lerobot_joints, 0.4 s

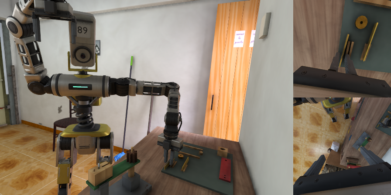R joints 156 3 -113 55 154 -115 53, 341 -25 1410, 0 0 -100, 0 100 0, 110. L joints 66 90 -87 109 83 -70 -22, 329 444 894, 0 0 -100, 67 75 0, 18. Torso joints 459. Base. Camera 989 213 1311, -97 16 -17, 16 99 5
{"right_j1.pos": 155.8, "right_j2.pos": 3.4, "right_j3.pos": -113.5, "right_j4.pos": 55.3, "right_j5.pos": 154.0, "right_j6.pos": -115.0, "right_j7.pos": 52.6, "right_grip.pos": 100, "left_j1.pos": 66.1, "left_j2.pos": 89.7, "left_j3.pos": -87.5, "left_j4.pos": 108.7, "left_j5.pos": 83.0, "left_j6.pos": -69.9, "left_j7.pos": -21.7, "left_grip.pos": 16, "t1.pos": 458.6, "forward.pos": 0.0, "left.pos": 0.0, "turn_left.pos": 0.0}

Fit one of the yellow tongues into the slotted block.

{"right_j1.pos": 155.8, "right_j2.pos": 3.4, "right_j3.pos": -113.5, "right_j4.pos": 55.3, "right_j5.pos": 154.0, "right_j6.pos": -115.0, "right_j7.pos": 52.6, "right_grip.pos": 100, "left_j1.pos": 65.7, "left_j2.pos": 89.4, "left_j3.pos": -87.7, "left_j4.pos": 108.4, "left_j5.pos": 82.7, "left_j6.pos": -69.2, "left_j7.pos": -21.6, "left_grip.pos": 16, "t1.pos": 458.7, "forward.pos": -0.1, "left.pos": -0.1, "turn_left.pos": 0.0}
